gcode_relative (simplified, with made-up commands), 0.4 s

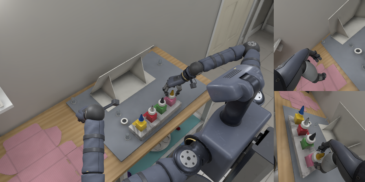R 430 -148 987, -1 0 -100, 73 68 -1, 33, tips 14 23 124, 24 72 125, 6 70 125, -10 41 57, -21 40 52. L 493 349 1113, 1 0 -100, -100 10 -1, 48, tips 15 -15 125, 24 -78 126, 6 -78 125, -10 -41 66, -21 -39 59. Base. Camera -85 600 1985, 50 -45 -74, -67 -74 1

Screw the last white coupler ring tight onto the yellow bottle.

T1 G91 G1 X0.7 Y0.6 Z-0.5 A-0.2 B0.1 C-39.2 S18.0
T2 G91 G1 X0.0 Y0.0 Z0.0 A0.0 B0.0 C0.0 S47.5
